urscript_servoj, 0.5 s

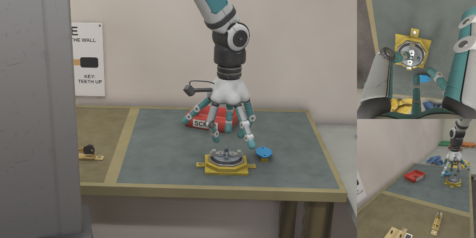R joints 71 48 99 0 34 -13, 233 -516 83, 0 0 -100, 52 -85 0, 54, tips 0 -36 146, 111 -36 130, 20 28 146, -20 28 146, -112 -37 129. Torso joints 823. Camera -1098 -96 647, 91 -20 -35, -21 -98 1
servoj([1.2470, 0.8297, 1.7227, 0.0000, 0.5915, -0.2236])
rq_move(168)
set_thumb([0.000, -0.036, 0.146])
set_index([0.111, -0.036, 0.130])
set_middle([0.020, 0.028, 0.146])
set_ring([-0.020, 0.028, 0.146])
set_little([-0.112, -0.037, 0.129])
set_torso([0.823])

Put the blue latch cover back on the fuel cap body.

servoj([1.2601, 0.9260, 1.5212, 0.0023, 0.6974, 0.8297])
rq_move(151)
set_thumb([0.000, -0.040, 0.146])
set_index([0.113, -0.037, 0.129])
set_middle([0.023, 0.032, 0.146])
set_ring([-0.023, 0.032, 0.146])
set_little([-0.112, -0.036, 0.130])
